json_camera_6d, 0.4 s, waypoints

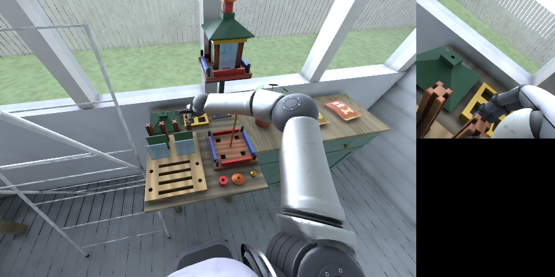R -93 -84 717, -25 65 72, -19 -76 62, 17, tips 13 22 105, 20 52 105, 5 52 105, -8 34 55. Base. Head -15 51. Camera 1441, 0 -63 -78
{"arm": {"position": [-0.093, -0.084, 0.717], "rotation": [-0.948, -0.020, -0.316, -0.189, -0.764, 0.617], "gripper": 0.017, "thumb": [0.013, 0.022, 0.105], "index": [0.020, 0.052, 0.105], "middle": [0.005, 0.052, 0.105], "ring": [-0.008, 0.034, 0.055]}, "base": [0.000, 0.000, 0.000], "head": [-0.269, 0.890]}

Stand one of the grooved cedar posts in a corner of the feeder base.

{"arm": {"position": [-0.093, -0.088, 0.711], "rotation": [-0.949, -0.020, -0.316, -0.190, -0.764, 0.617], "gripper": 0.000, "thumb": [0.016, 0.049, 0.095], "index": [0.018, 0.039, 0.100], "middle": [0.005, 0.040, 0.099], "ring": [-0.008, 0.034, 0.052]}, "base": [0.000, 0.000, 0.000], "head": [-0.268, 0.890]}
